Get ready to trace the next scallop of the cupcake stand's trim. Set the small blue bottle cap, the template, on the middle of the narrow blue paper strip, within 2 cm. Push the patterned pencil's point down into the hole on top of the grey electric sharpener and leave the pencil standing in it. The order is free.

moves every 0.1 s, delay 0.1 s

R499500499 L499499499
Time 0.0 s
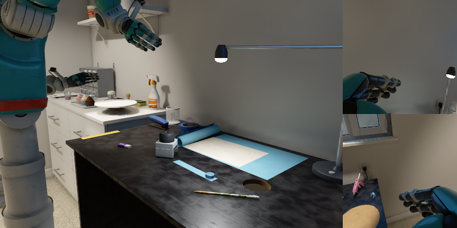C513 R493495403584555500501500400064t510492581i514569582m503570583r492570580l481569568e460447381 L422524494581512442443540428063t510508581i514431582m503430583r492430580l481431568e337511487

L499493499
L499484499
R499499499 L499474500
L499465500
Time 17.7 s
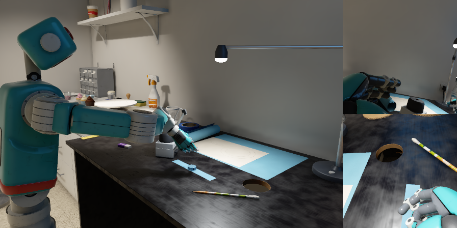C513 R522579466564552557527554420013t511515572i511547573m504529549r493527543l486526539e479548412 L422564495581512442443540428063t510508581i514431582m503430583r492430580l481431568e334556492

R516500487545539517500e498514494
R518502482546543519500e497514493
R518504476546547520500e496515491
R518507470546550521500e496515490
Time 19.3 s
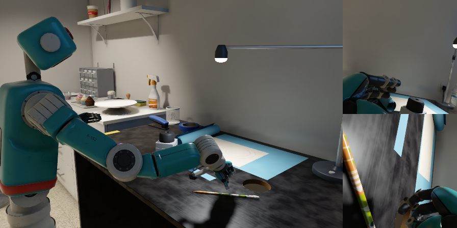C513 R541593419547588490519501598013t511515572i511547573m504529549r493527543l486526539e472565394 L422564494581512442443540428063t510508581i514431582m503430583r492430580l481431568e334556492

R499499499
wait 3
R498499500
hold
R498499500
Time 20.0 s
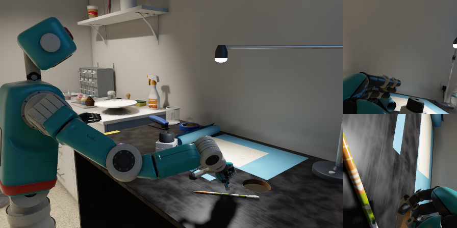C513 R541593419546588491520500598013t511515572i511547573m504529549r493527543l486526539e472565394 L423564494581512442443540428063t510508581i514431582m503430583r492430580l481431568e334556492

R498499500
R498499500
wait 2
R499503500
R501510500
R501514500
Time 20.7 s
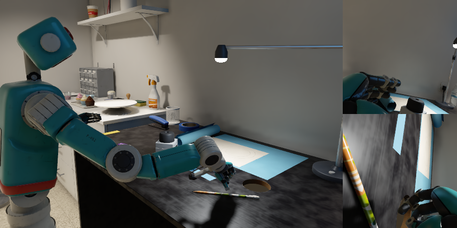C513 R541593419546588491520500598013t511515572i511547573m504529549r493527543l486526539e472565394 L422564494581512442443540428063t510508581i514431582m503430583r492430580l481431568e334556492

R500514500
R500511500
R499508500
R498505499
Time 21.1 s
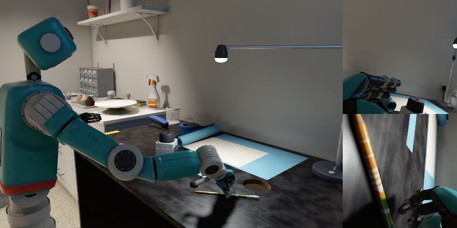C513 R542599419546588491520500598013t511515572i511547573m504529549r493527543l486526539e473565396 L423564494581512442443540428063t510508581i514431582m503430583r492430580l481431568e334556492

R498502499
R499501499500500501500
hold
hold
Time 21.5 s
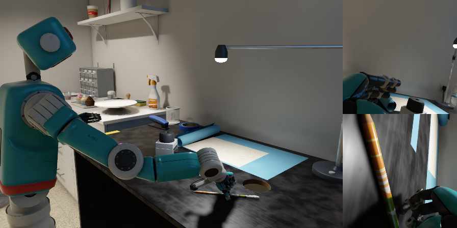C513 R542601419546589491520500598013t510515572i511547573m504529549r493527543l486526539e473565397 L422564495581512442443540428063t510508581i514431582m503430583r492430580l481431568e334556492

Rt501501500
Rt501505500i501495500
hold
hold
Ri500496501
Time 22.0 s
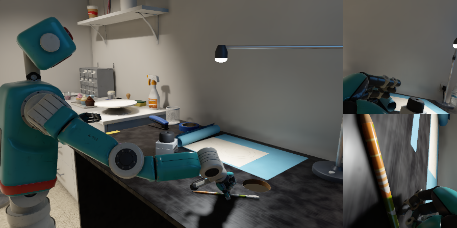C513 R542601419545589491520500598009t511518572i511544572m504529549r493527543l486526539e473565397 L422564495581512442443540428063t510508581i514431582m503430583r492430580l481431568e334556492

Ri500496501
Rt500496501i500496501
Rt500496500i501495500
hold
Ri501495500
